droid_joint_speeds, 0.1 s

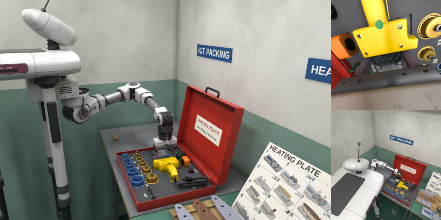R joints -20 98 97 116 87 80 5, 592 -267 44, 1 0 -100, -98 18 -1, 79. Torso joints 583. Base. Camera -6 -1250 676, 49 82 -30, 86 -51 1

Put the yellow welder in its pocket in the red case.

[-0.01, 0.01, -0.01, 0.01, 0.00, 0.00, -0.01, 0.15, -0.001, 0.000, 0.000, 0.00]
